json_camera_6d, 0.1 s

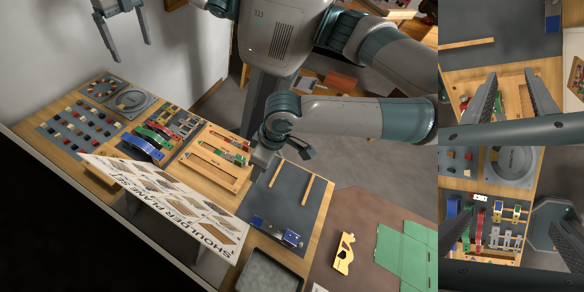R -295 -332 669, -3 58 81, 53 -68 51, 128. L 120 81 608, -3 57 82, -53 68 -50, 45. Base. Camera 649, 3 -58 -81
{"right": {"position": [-0.295, -0.332, 0.669], "rotation": [-0.851, -0.442, 0.285, 0.525, -0.684, 0.506], "gripper": 0.128}, "left": {"position": [0.120, 0.081, 0.608], "rotation": [0.849, 0.448, -0.280, -0.528, 0.685, -0.503], "gripper": 0.045}, "base": [0.000, 0.000, 0.000]}

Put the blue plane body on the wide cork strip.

{"right": {"position": [-0.295, -0.332, 0.670], "rotation": [-0.850, -0.442, 0.285, 0.525, -0.684, 0.506], "gripper": 0.128}, "left": {"position": [0.152, 0.133, 0.575], "rotation": [0.849, 0.445, -0.285, -0.527, 0.684, -0.504], "gripper": 0.045}, "base": [0.000, 0.000, 0.000]}
